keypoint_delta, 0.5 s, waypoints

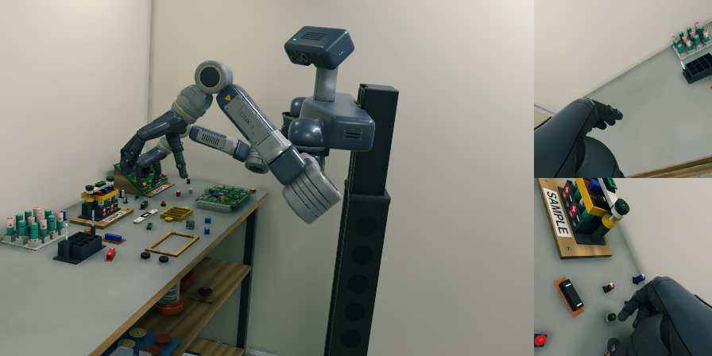R -377 589 1964, -4 99 13, -93 1 -36, 13, tips 15 27 124, 15 67 126, 7 43 74, -10 40 66, -22 39 59. L -207 320 1172, 0 100 0, 100 0 -5, 96, tips 15 12 123, 21 -106 124, 4 -106 125, -13 -107 122, -28 -104 102. Base. Camera 650, 2 26 97, 100 -9 0

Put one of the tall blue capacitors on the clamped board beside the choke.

R408511501504499505509498525t500500500i500499500m500500500r500501499l500500500 L500500500 B500500500
